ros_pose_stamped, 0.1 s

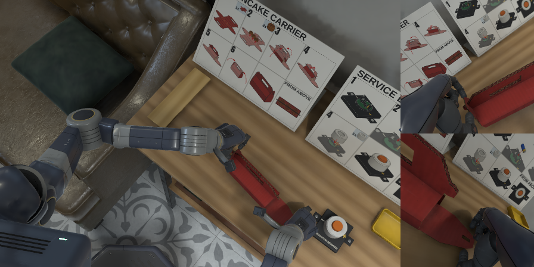R 566 -218 -4, 0 0 -100, 100 -3 0, 30, tips 16 16 107, 16 78 107, 6 44 74, -10 40 66, -22 39 60. L 575 42 82, 0 -18 -98, -100 3 0, 19, tips 16 -23 107, 17 -68 108, 6 -45 63, -10 -43 55, -22 -42 51. Base. Camera 202 -188 1291, 26 26 -93, 73 -69 1
right_pose: {position: {x: 0.5664, y: -0.2182, z: -0.0035}, orientation: {x: -0.718, y: -0.696, z: -0.003, w: 0.000}}
right_gripper: {position: 0.0295}
right_thumb: {thumb_x: 0.0158, thumb_y: 0.0161, thumb_z: 0.1070}
right_index: {index_x: 0.0160, index_y: 0.0777, index_z: 0.1075}
right_middle: {middle_x: 0.0059, middle_y: 0.0436, middle_z: 0.0741}
right_ring: {ring_x: -0.0100, ring_y: 0.0400, ring_z: 0.0659}
right_little: {little_x: -0.0216, little_y: 0.0392, little_z: 0.0596}
left_pose: {position: {x: 0.5747, y: 0.0421, z: 0.0822}, orientation: {x: 0.694, y: -0.714, z: 0.064, w: 0.064}}
left_gripper: {position: 0.0187}
left_thumb: {thumb_x: 0.0158, thumb_y: -0.0228, thumb_z: 0.1065}
left_index: {index_x: 0.0171, index_y: -0.0683, index_z: 0.1076}
left_middle: {middle_x: 0.0060, middle_y: -0.0447, middle_z: 0.0628}
left_ring: {ring_x: -0.0100, ring_y: -0.0434, ring_z: 0.0553}
left_little: {little_x: -0.0218, little_y: -0.0417, little_z: 0.0506}
base: {forward: 0.0000, left: 0.0000, turn_left: 0.000}

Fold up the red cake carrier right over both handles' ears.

right_pose: {position: {x: 0.5661, y: -0.2183, z: -0.0072}, orientation: {x: -0.718, y: -0.696, z: -0.002, w: 0.001}}
right_gripper: {position: 0.0291}
right_thumb: {thumb_x: 0.0158, thumb_y: 0.0171, thumb_z: 0.1071}
right_index: {index_x: 0.0154, index_y: 0.0776, index_z: 0.1074}
right_middle: {middle_x: 0.0059, middle_y: 0.0437, middle_z: 0.0742}
right_ring: {ring_x: -0.0100, ring_y: 0.0401, ring_z: 0.0659}
right_little: {little_x: -0.0214, little_y: 0.0392, little_z: 0.0597}
left_pose: {position: {x: 0.5750, y: 0.0418, z: 0.0818}, orientation: {x: 0.694, y: -0.715, z: 0.064, w: 0.064}}
left_gripper: {position: 0.0038}
left_thumb: {thumb_x: 0.0149, thumb_y: -0.0251, thumb_z: 0.1048}
left_index: {index_x: 0.0182, index_y: -0.0611, index_z: 0.1048}
left_middle: {middle_x: 0.0060, middle_y: -0.0448, middle_z: 0.0627}
left_ring: {ring_x: -0.0101, ring_y: -0.0431, ring_z: 0.0554}
left_little: {little_x: -0.0211, little_y: -0.0409, little_z: 0.0512}
